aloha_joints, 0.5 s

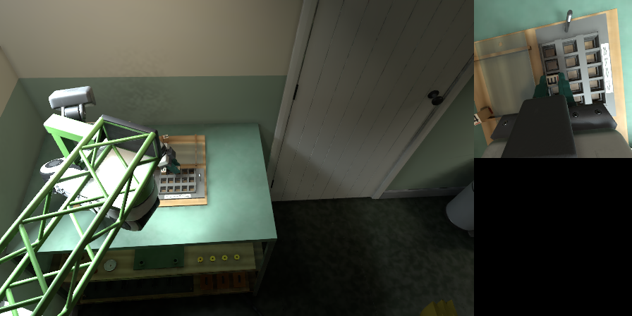R joints -83 70 106 103 -87 -61 50, 728 89 60, 16 -41 -90, -93 -38 0, 23. Torso joints 499. Base. Camera -30 -364 1266, 59 14 -79, 31 -95 6
[-1.449, 1.228, 1.857, 1.792, -1.517, -1.069, 0.873, 0.24, 0.499, 0.000, 0.000, 0.000]

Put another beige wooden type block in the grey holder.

[-1.449, 1.224, 1.870, 1.783, -1.509, -1.057, 0.879, 0.40, 0.498, 0.000, 0.000, 0.000]
